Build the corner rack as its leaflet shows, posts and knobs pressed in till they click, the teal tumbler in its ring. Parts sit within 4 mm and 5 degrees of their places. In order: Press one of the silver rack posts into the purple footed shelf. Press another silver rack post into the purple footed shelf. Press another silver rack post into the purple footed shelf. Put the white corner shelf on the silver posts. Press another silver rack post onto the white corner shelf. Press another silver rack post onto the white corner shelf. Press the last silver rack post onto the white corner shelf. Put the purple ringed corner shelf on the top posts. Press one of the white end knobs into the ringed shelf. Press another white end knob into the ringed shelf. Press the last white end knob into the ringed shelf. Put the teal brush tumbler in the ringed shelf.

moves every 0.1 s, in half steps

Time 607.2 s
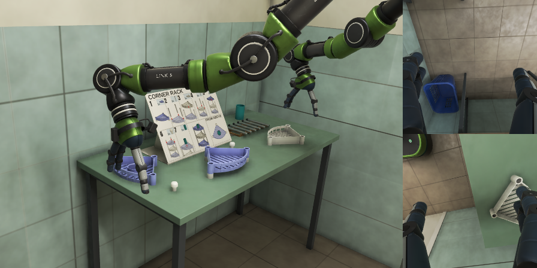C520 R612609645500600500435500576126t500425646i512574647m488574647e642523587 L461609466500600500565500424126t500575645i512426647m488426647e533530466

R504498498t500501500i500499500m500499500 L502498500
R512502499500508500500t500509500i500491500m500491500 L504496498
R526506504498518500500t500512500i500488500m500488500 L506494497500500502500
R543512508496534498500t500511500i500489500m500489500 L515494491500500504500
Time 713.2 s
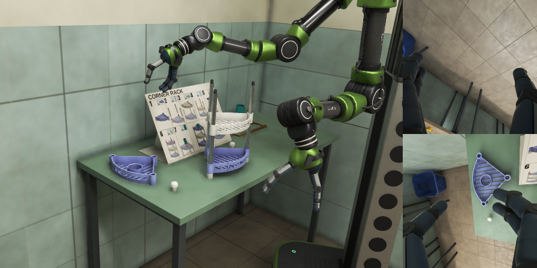C520 R463579595452587488561543566067t500457645i512542647m488541647e585545635 L570629486473595481596524488126t500575645i512426647m488426647e636569552

hold
hold
R502498502
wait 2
B501501500
B507506500
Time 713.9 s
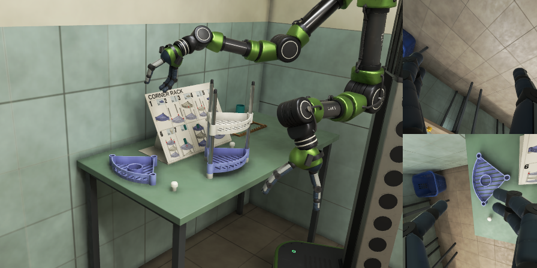C520 R463579595452587488561543566067t500457645i512542647m488541647e585545635 L570629486473594481596525488126t500575645i512426647m488426647e636569552

B516513500
B526522500
B534529501
B541535501
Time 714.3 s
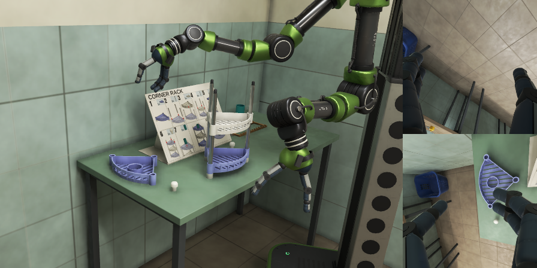C520 R453578590451587488561544566067t500457645i512542647m488541647e574545629 L559628480473594481596525488126t500575645i512426647m488426647e625569546

B547539501
B550542500
B551543500
B551543500
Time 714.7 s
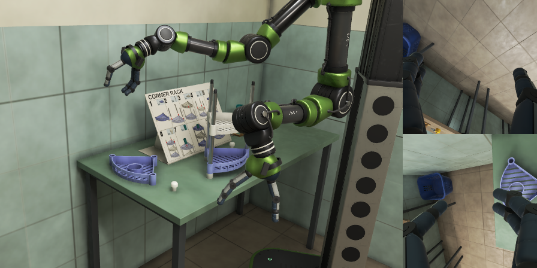C520 R428579577452587488561543566067t500457645i512542647m488541647e550545616 L535629467474595481596524488126t500575645i512426647m488426647e601569533

B549542501
B545538501
B539533501
B532526500
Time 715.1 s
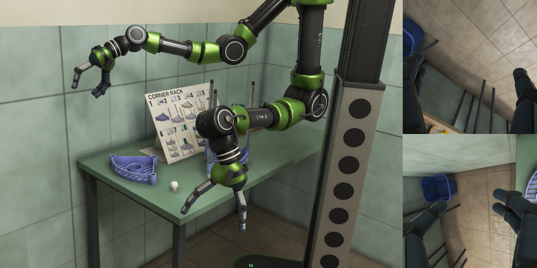C520 R406579564452587488561543567067t500457645i512542647m488541647e528545605 L513629455474595481596524488126t500575645i512426647m488426647e580569522

B523519500
B513511500
hold
hold
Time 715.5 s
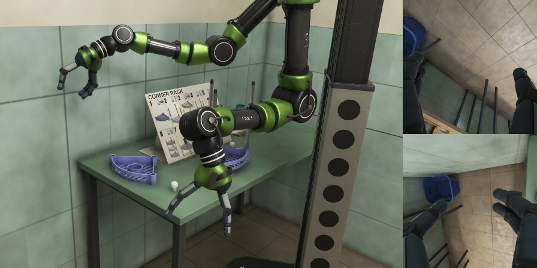C520 R399579560452587488561543567067t500457645i512542647m488541647e521546601 L506629451474595481596524488126t500575645i512426647m488426647e572569518

hold
hold
hold
R511518507501504492500
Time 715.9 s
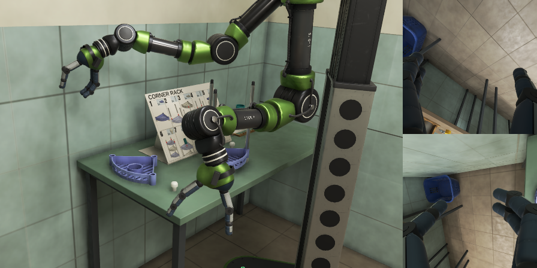C520 R400579561452587488561543567067t500457645i512542647m488541647e521545601 L507628451473594481596525488126t500575645i512426647m488426647e572569518

R529534519501508484500
R552554531504512478500 L506498503
R563568542504514474500
R570582550505514470500
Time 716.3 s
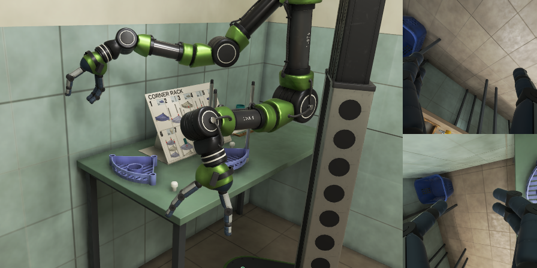C520 R405586564460591491568536564067t500457645i512542647m488541647e524548601 L506629451474595481596524488126t500575645i512426647m488426647e572569518

R569592556503512466500
R567596560497510460500
R565596562494508457500
R569596562488508455500
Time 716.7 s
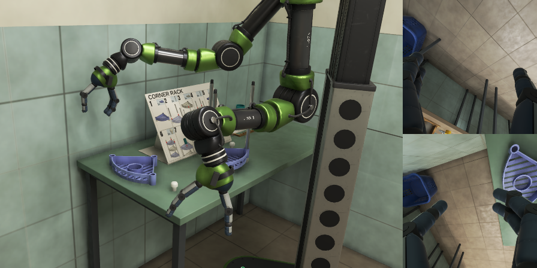C520 R416601573478597493577522559067t500457645i512542647m488541647e527551605 L506629451474595481596524488126t500575645i512426647m488426647e572569518

R573596560486510457500
R579602557489516461500
R586608550497522468500
R591616542506528476500
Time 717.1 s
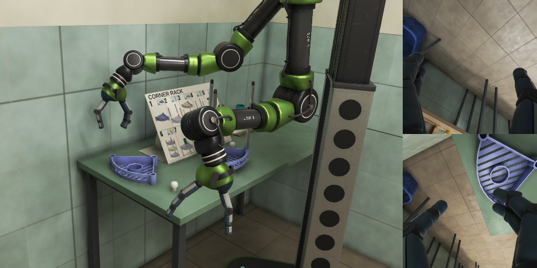C520 R428617582499599487585507552067t500457645i512542647m488541647e529553609 L506629451474594481596524488126t500575645i512426647m488426647e572569518

R589620534515530487500
R580618525518528498500
R567612520520524504500
R547598514516516505500
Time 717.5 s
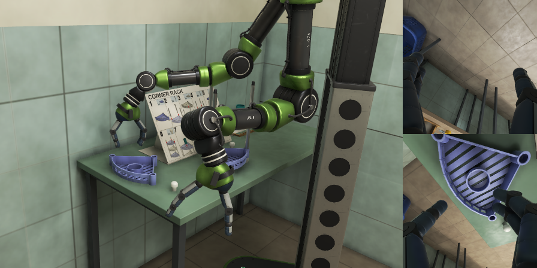C520 R441636586503600495592499539067t500457645i512542647m488541647e539559609 L507629451474594481596525488126t500575645i512426647m488426647e572569518

R531580509512510505500
R516552503
hold
hold
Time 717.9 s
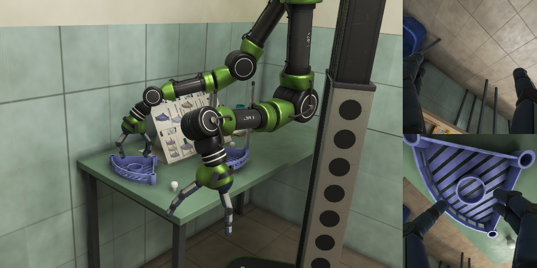C520 R445646587501600500594499535067t500457645i512542647m488541647e540560608 L506629451474595481596524488126t500575645i512426647m488426647e572569518

hold
R504498502
hold
hold
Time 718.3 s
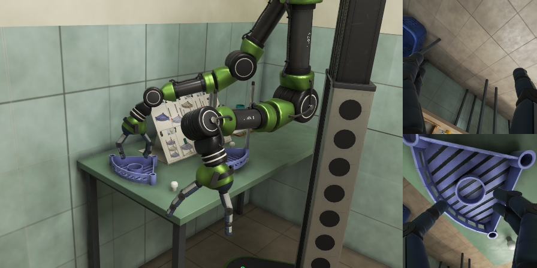C520 R445646587501600500594499535067t500457645i512542647m488541647e541560608 L507629451474594481596525488126t500575645i512426647m488426647e572569518

R502522502
R502544500500500502500
R504560502500502502500
R504560500
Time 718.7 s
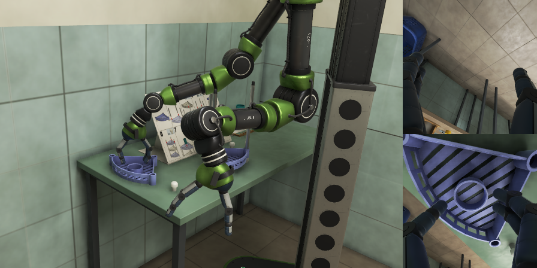C520 R445653587500600500594500534067t500457645i512542647m488541647e538558608 L507629451474595481596524488126t500575645i512426647m488426647e572569518

R504554500
R504544500
R504528502
hold
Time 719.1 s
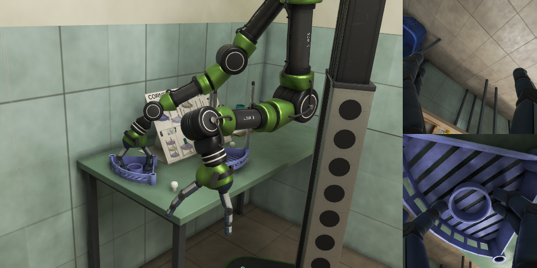C520 R445660587500600500594500534067t500457645i512542647m488541647e532554607 L506629451474595481596524488126t500575645i512426647m488426647e572569518

hold
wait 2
Rt500504500i500496500m500496500
Rt500505500i500495500m500495500
Rt500505500m500495500
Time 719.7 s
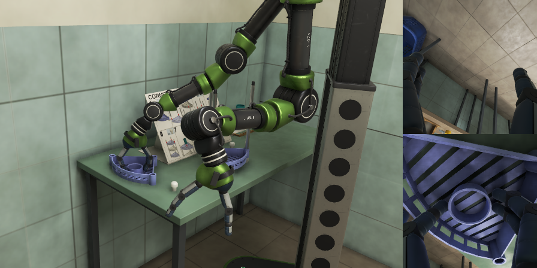C520 R445660588500600500594500534062t500460645i512539647m488539647e531554607 L507629451474595481596524488126t500575645i512426647m488426647e572569518

Rt500505500i500495500m500495500
Rt500505500i500495500m500495500
Rt500505500i500495500m500495500
Rt500499500i500495500m500499500
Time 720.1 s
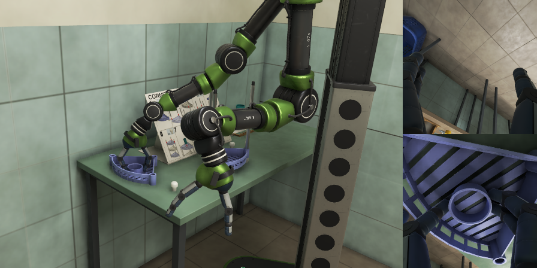C520 R445660588500600500594500534054t500463645i512534647m488535647e531554607 L506629451474595481596524488126t500575645i512426647m488426647e572569518

Ri500494500
Rt500510499i500493499m500493499
Rt500522495i500487497m500485497
R502496500t500530491i500481495m500479495
R500476500498500500500t500527491
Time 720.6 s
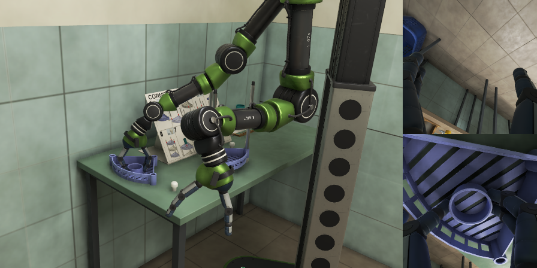C520 R445660588500600500594500534050t500466645i512533647m488534647e531554607 L506629451474595481596524488126t500575645i512426647m488426647e572569518

R500452500496498496500t500527491i500479494m500478494
R498434498493494489500t500526492i500478494
R500428496488488479500
R499426488480480472500
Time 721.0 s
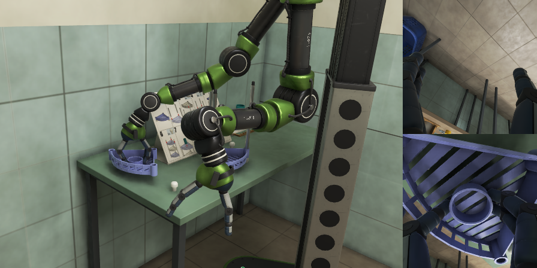C520 R445651587507600496593495537049t500467645i512533647m488534646e535557608 L507629451473594481596525488126t500575645i512426647m488426647e572569518

R498424478475472468500
R495418463472462472500
R496410449472456476500
R500400432477450484500
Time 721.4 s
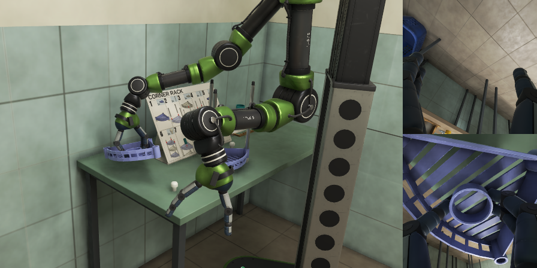C520 R444639581523596486582488556049t500467645i512533647m488534646e527551609 L506629451474595481596524488126t500575645i512426647m488426647e572569518

R509394420485444489500
R520388409494442496500
R528386404502442500500
R540384403510444505500
